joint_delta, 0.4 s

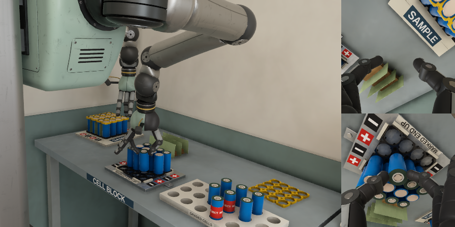R joints 85 3 -113 103 -61 -18 60, 407 71 100, 12 13 -98, -60 80 3, 25, tips 0 -22 144, 23 85 143, 0 20 146, -23 84 143. L joints 92 46 -111 81 -71 4 -14, 580 346 153, 0 0 -100, 77 64 0, 46, tips 0 33 144, 23 -103 129, 0 -31 146, -23 -102 129. Torso joints 891. Base. Camera -371 -715 511, 73 64 -25, 67 -74 5

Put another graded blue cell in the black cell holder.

R495505497496512495489485t500525489i500504497m500464481r500504497 L500500500499500500500501t500500500i500500500m500500500r500500500 B500500500
